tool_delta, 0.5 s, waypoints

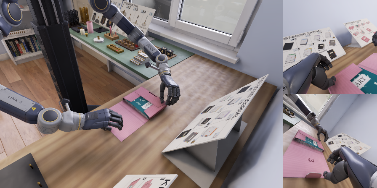R -87 526 419, 49 85 19, 80 -53 28, 32, tips 15 23 125, 21 70 125, 4 70 125, -12 70 121, -28 72 109. L 144 526 574, -14 79 -60, -45 49 75, 30, tips 15 -25 123, 21 -70 125, 4 -70 125, -12 -71 122, -28 -73 109. Base. Camera 1324, 3 64 77, 100 -5 0

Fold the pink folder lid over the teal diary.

R478495510500502497499t500501500i500500500m500500500l500500500 L497505510500500501522t492523501i500500499m500500500l500500501 B500500500
